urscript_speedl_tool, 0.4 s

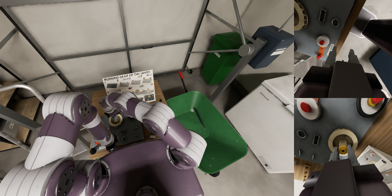R -259 807 386, 0 100 0, -78 0 63, 29. L -213 763 165, 0 100 0, 48 0 -87, 40. Base. Camera 899, 0 82 58, 100 0 0

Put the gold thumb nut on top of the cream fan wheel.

speedl(in_tool([0.001, 0.001, 0.014, 0.00, 0.00, 0.00]), a=5) # right
rq_move(255) # right
speedl(in_tool([0.001, 0.000, 0.000, 0.00, 0.00, 0.00]), a=5) # left
rq_move(146) # left
set_base([0.000, 0.000, 0.000])
